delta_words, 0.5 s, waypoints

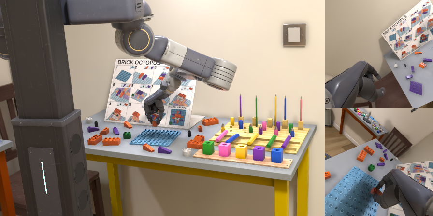R -69 537 1706, -1 100 0, -93 -1 37, 4, tips 15 32 124, 16 57 125, 7 45 62, -10 42 56, -22 42 51. L -513 288 1797, 0 100 0, -43 0 -90, 14, tips 15 -26 124, 15 -68 126, 6 -44 74, -10 -40 66, -21 -39 60. Base. Camera 600, -2 27 96, 100 7 0

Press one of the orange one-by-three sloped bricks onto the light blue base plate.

R right 2 down 13 near 2 ccw 2 close 4t502511497i502489496m500500500r500500501l500500500 L right 0 open 1t501500500i500500500m500500500r500500499l500500500 B500500500
